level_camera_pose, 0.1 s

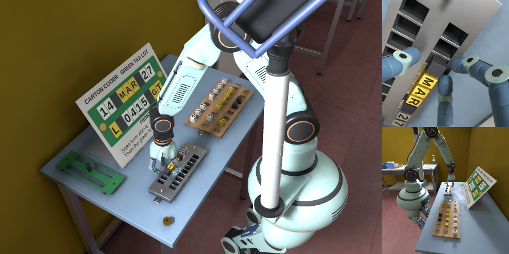R -95 1009 795, -2 100 -1, -88 -1 48, 31, tips 0 -40 146, 13 8 146, -14 8 147. Base. Camera 1049, 0 71 71, 100 0 0
R476752449498600499412499548031t500500500i500500500m500500500 B500500500

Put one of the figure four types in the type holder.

R476751449498600499412499548032m500500499
